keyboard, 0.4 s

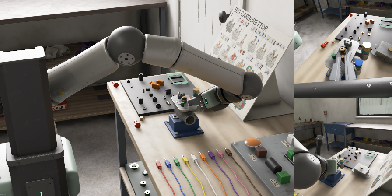R 122 686 1364, -62 50 61, 70 0 71, 7. Camera 1649, -2 44 90, 100 3 0

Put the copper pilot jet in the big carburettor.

> f2 x1
